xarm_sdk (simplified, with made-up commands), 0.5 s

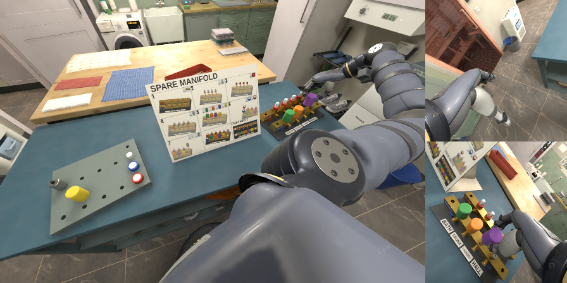R 172 -766 134, 0 1 -100, 99 15 0, 30, tips 15 24 124, 24 69 125, 6 68 125, -10 43 56, -22 42 51. L 297 557 239, 0 0 -100, -88 -48 0, 96, tips 15 12 123, 21 -106 124, 4 -106 125, -12 -107 122, -28 -104 102. Base. Head -45 52. Camera 103 -54 525, 43 -43 -79, -71 -70 0
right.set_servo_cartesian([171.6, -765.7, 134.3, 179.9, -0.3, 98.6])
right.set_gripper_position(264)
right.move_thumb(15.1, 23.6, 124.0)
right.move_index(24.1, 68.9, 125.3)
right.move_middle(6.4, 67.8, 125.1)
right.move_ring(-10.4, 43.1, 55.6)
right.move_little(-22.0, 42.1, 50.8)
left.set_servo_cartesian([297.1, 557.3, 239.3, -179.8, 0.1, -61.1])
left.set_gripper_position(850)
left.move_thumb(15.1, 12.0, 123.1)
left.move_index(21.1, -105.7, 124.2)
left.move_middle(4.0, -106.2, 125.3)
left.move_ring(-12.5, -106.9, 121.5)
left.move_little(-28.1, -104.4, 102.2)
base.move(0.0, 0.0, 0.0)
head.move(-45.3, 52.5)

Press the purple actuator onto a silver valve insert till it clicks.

right.set_servo_cartesian([170.7, -768.3, 116.8, 180.0, 0.1, 98.3])
right.set_gripper_position(129)
right.move_thumb(20.0, 63.0, 107.1)
right.move_index(21.5, 47.8, 118.3)
right.move_middle(4.9, 48.9, 116.1)
right.move_ring(-10.2, 42.6, 55.8)
right.move_little(-21.6, 42.0, 50.8)
left.set_servo_cartesian([297.1, 557.9, 238.9, -179.9, 0.1, -61.1])
